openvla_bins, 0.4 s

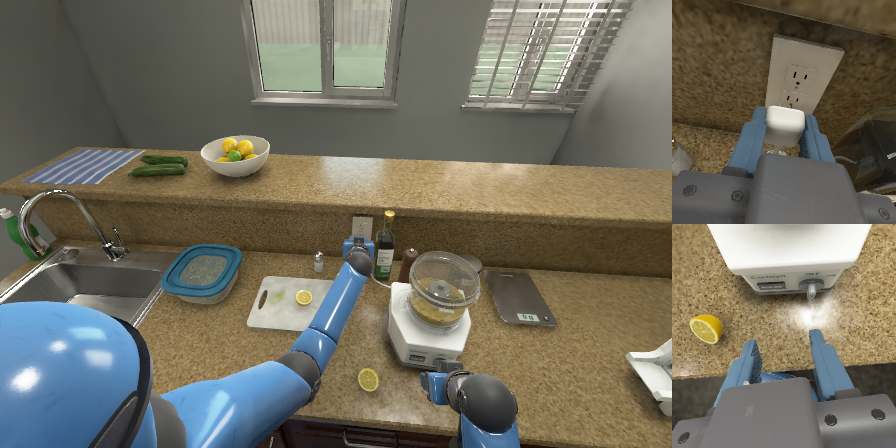R 226 347 627, 1 37 93, 100 1 -2, 50. L 77 55 978, 8 -25 96, 100 5 -7, 35. Base. Head 25 38. Camera 1722, 0 -79 -62

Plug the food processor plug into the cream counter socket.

128 128 128 128 128 128 135 136 129 151 128 128 128 1 128 128 128 128 128
